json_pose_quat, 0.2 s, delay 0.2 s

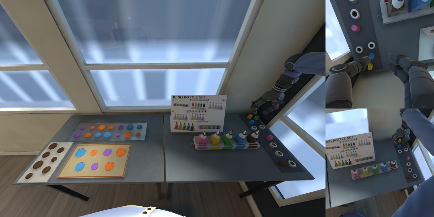R 874 -551 978, 2 2 -100, 2 100 2, 46, tips 0 -37 177, 15 32 178, -15 32 178. Base. Camera 139 12 1526, 73 17 -66, 23 -97 -1
{"arm": {"position": [0.874, -0.551, 0.978], "rotation": [0.009, 0.011, 1.000, 0.010], "gripper": 0.046, "thumb": [0.000, -0.037, 0.177], "index": [0.015, 0.032, 0.178], "middle": [-0.015, 0.032, 0.178]}, "base": [0.000, 0.000, 0.000]}

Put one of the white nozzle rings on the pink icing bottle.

{"arm": {"position": [0.892, -0.616, 0.906], "rotation": [0.006, -0.245, 0.969, 0.000], "gripper": 0.037, "thumb": [0.000, -0.030, 0.176], "index": [0.015, 0.029, 0.178], "middle": [-0.015, 0.028, 0.178]}}
